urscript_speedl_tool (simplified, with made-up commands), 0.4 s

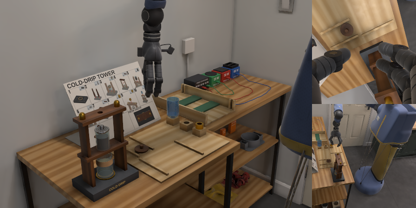R -32 484 1277, -6 100 -8, 26 -6 -96, 44, tips 0 -34 176, 15 33 178, -15 32 178. Camera 1560, -1 39 92, 100 2 0

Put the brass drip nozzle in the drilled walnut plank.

speedl(in_tool([0.205, -0.109, 0.056, 0.07, -0.05, 0.16]), a=5)
rq_move(181)
set_thumb([0.000, 0.000, 0.000])
set_index([0.000, 0.000, 0.000])
set_middle([0.000, 0.000, 0.000])
